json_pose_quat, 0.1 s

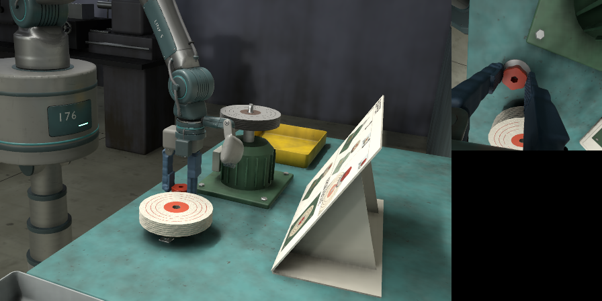R 654 -25 32, 2 0 -100, 95 31 1, 43. Camera 1328 -778 489, -57 75 -33, 78 62 5
{"arm": {"position": [0.654, -0.025, 0.032], "rotation": [0.006, 0.587, 0.809, 0.004], "gripper": 0.043}}

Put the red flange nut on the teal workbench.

{"arm": {"position": [0.654, -0.025, 0.020], "rotation": [0.007, 0.587, 0.810, 0.005], "gripper": 0.034}}
